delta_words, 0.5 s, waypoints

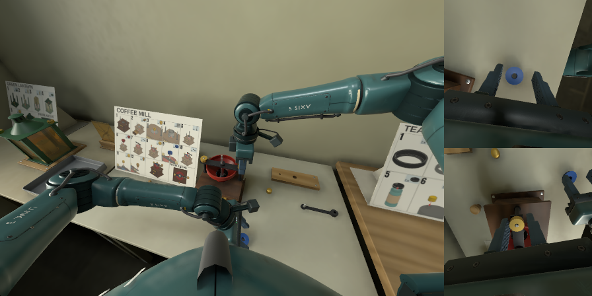R 68 376 335, 1 100 0, -12 0 -99, 31. L 71 509 166, 50 86 -8, -15 0 -99, 53. Base. Head -2 41. Camera 558, 0 66 75, 100 0 0

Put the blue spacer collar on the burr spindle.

R right 0 ccw 44 L right 0 B500500500
